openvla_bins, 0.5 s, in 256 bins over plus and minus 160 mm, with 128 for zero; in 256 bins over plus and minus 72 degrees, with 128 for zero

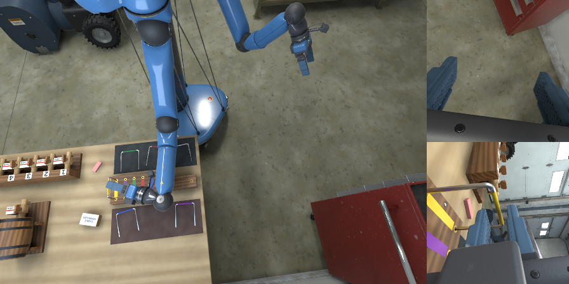R -403 174 857, -96 -23 19, -10 -34 -94, 24. L 413 -334 936, 48 66 57, -42 75 -51, 94. Base. Camera 964, 0 -35 -94

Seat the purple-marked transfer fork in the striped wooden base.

150 125 128 128 128 128 64 128 128 128 128 128 128 255 128 128 128
